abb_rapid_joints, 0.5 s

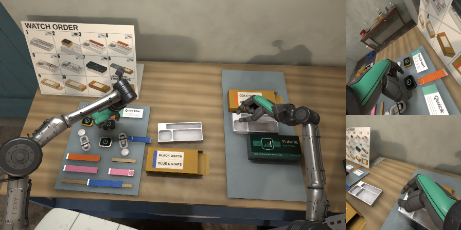R joints 91 68 -64 71 122 -68 -2, 617 -356 110, -14 62 -77, 98 20 -1, 6, tips 15 32 124, 16 62 125, 7 43 75, -10 40 66, -22 39 60. L joints 128 10 -121 65 101 -107 146, 605 136 58, 1 0 -100, 18 -98 1, 36, tips 15 -11 125, 15 -82 125, 6 -44 75, -10 -41 66, -22 -39 60. Torso joints 137. Base. Camera 186 -154 907, 47 4 -88, 6 -100 -2
T_ROB_R: MoveAbsJ [91.4,68.1,-64.2,70.6,121.9,-68.3,-2.0], vmax, fine, tool0;
T_ROB_R: g_MoveTo 5.9;
T_ROB_R: Set_thumb [14.7,31.6,124.1];
T_ROB_R: Set_index [15.6,61.7,125.0];
T_ROB_R: Set_middle [6.5,43.4,74.7];
T_ROB_R: Set_ring [-9.7,39.8,66.4];
T_ROB_R: Set_little [-21.6,39.2,59.5];
T_ROB_L: MoveAbsJ [127.6,9.6,-121.4,65.3,101.2,-106.6,145.7], vmax, fine, tool0;
T_ROB_L: g_MoveTo 36.4;
T_ROB_L: Set_thumb [15.3,-11.5,124.7];
T_ROB_L: Set_index [15.2,-82.3,125.3];
T_ROB_L: Set_middle [6.0,-43.6,74.8];
T_ROB_L: Set_ring [-9.7,-40.7,65.6];
T_ROB_L: Set_little [-21.6,-39.1,60.0];
Set_torso [137.3];
Set_base [0.0,0.0,0.0];

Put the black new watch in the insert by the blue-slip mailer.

T_ROB_R: g_MoveTo 52.9;
T_ROB_R: Set_thumb [14.7,-1.9,124.2];
T_ROB_R: Set_index [14.8,95.2,125.1];
T_ROB_R: Set_middle [6.5,43.3,74.8];
T_ROB_R: Set_ring [-9.8,39.8,66.5];
T_ROB_R: Set_little [-21.1,39.2,59.3];
T_ROB_L: MoveAbsJ [124.8,10.6,-122.0,67.5,98.9,-103.4,146.8], vmax, fine, tool0;
T_ROB_L: Set_thumb [15.3,-11.2,124.8];
T_ROB_L: Set_index [15.1,-82.5,125.3];
T_ROB_L: Set_middle [6.1,-44.0,74.6];
T_ROB_L: Set_ring [-9.7,-40.3,65.9];
T_ROB_L: Set_little [-21.0,-39.2,59.8];
